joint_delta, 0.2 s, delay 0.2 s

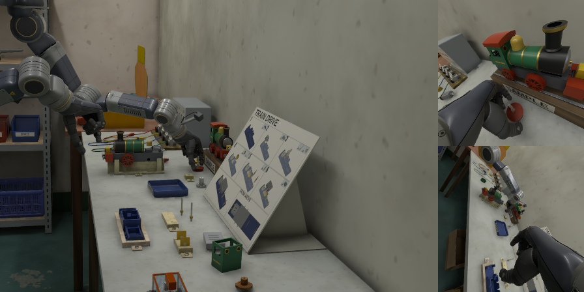R joints 71 44 -66 98 84 -80 -70, 470 -219 202, 30 14 -94, 20 96 21, 36, tips 15 12 124, 15 83 125, 6 43 74, -10 40 66, -21 39 60. L joints 22 39 -37 51 -16 -69 100, 636 345 23, 29 -6 -96, -19 -98 0, 36, tips 15 -12 125, 15 -82 125, 6 -43 74, -10 -40 66, -21 -39 59. Torso joints 651. Base. Camera 1004 -1508 517, -15 96 -22, 98 17 5

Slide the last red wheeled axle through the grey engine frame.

R499500500499500500500500t500500500i500499499m500500499r500500500l500500500 L494501501481497514510501t500500500i500500500m500500500r500500500l500500499 B500500500
